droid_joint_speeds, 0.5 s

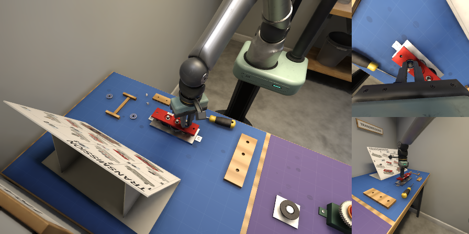R joints 18 37 2 94 -2 49 117, 576 -151 928, 1 0 -100, 75 -67 1, 15. Torso joints 524. Camera 977 -17 1496, -56 -25 -79, -45 89 5

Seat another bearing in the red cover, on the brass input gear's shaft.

[0.00, -0.07, 0.00, 0.00, 0.01, 0.06, -0.01, 0.87, 0.000]
